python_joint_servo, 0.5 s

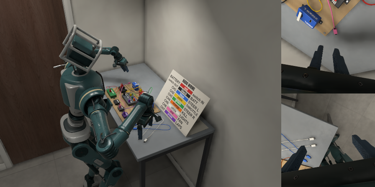R joints 113 102 -90 129 -79 111 -97, 259 -417 205, -1 1 -100, -81 -58 0, 110. L joints 87 80 -83 117 78 -72 65, 462 358 148, 42 -4 -91, -40 89 -22, 25. Torso joints 397. Base. Camera -169 -1259 1109, 35 74 -57, 90 -43 -1
right.servo_j([1.974, 1.789, -1.569, 2.257, -1.370, 1.933, -1.688])
right.gripper.move(0.110)
left.servo_j([1.511, 1.391, -1.456, 2.038, 1.353, -1.262, 1.143])
left.gripper.move(0.025)
torso.move(0.397)
base.move(0.000, 0.000, 0.000)

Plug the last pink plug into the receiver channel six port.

left.servo_j([1.431, 1.337, -1.572, 2.081, 1.029, -1.220, 1.115])
